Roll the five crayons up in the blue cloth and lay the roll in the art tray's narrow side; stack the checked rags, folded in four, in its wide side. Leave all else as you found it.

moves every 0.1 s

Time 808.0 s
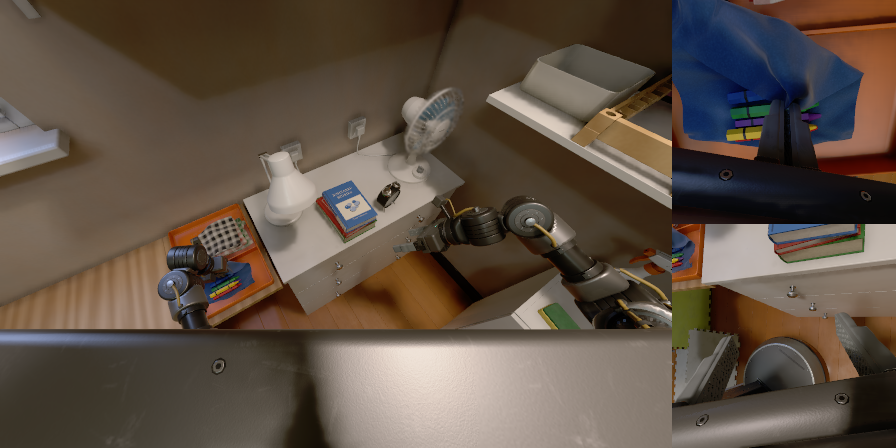C558 R551649331440576524566530569090e632607270 L398694321496599513598501522003e435642246 E500558

L504481515499508501500
L505481518499510502500
L506481522499511502500
L506484523500511502500
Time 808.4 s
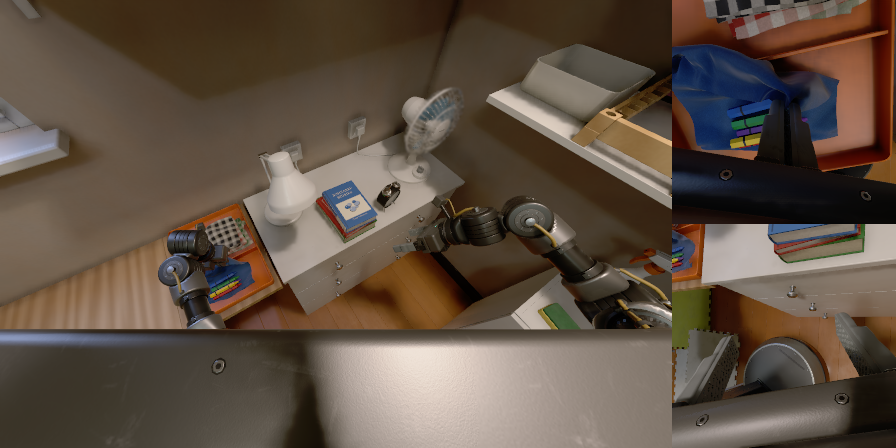C558 R551649331440576524566530569090e632607270 L399687327495599513599504510003e435641253 E500558

L505488523500510502500
L504492522499510502500
L504497522498511501500
L504502523498511500500
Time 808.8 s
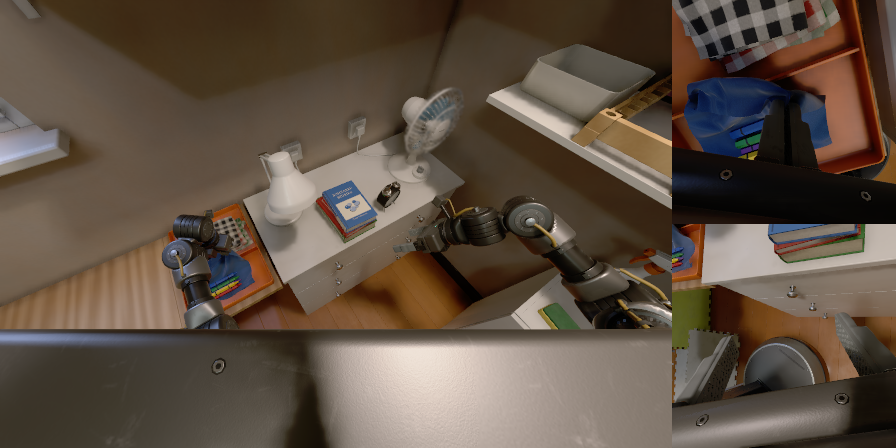C558 R551649331440576524566530569090e632607270 L401683336495599512600506495003e432640261 E500558

L504507525499511501500
L504510526499511501500
L503512526498511501500
L502512525498511500500
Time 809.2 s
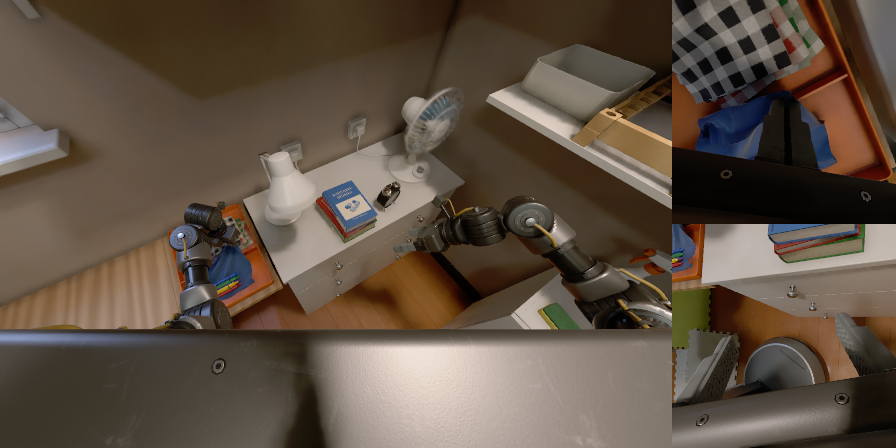C558 R551649331440576524566530569090e632607270 L403688348495599510597507478003e425637269 E500558

L502512522498510500500
L502511519498509501500
L501508514499508501500
L500505509499507500500
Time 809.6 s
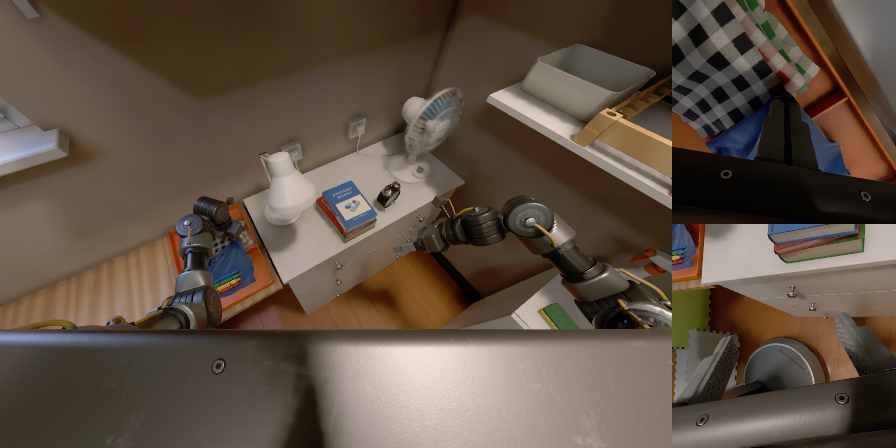C558 R551649331440576524566530569090e632607270 L404692355495600508594507467003e419633277 E500558

L500502504
L500500502500502500500
hold
hold
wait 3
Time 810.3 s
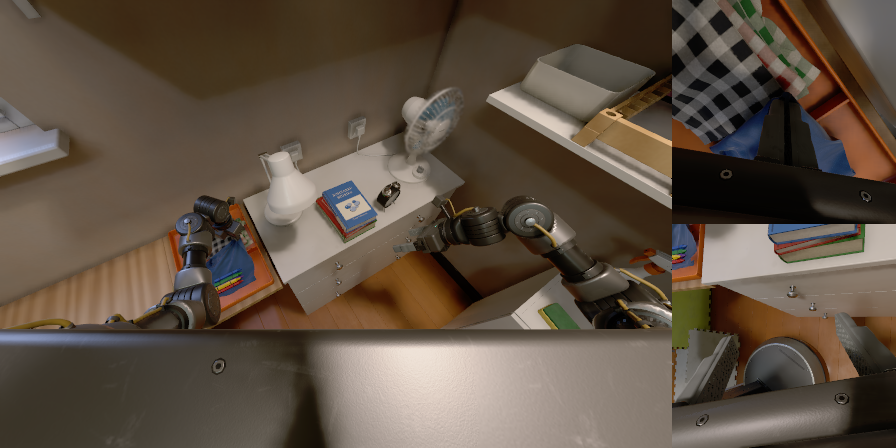C558 R551649331440576524566530569090e632607270 L404692356496600508593507463003e418632278 E500558

L501504498500502500500
L501507496500503500510
L500506496500503500508
hold
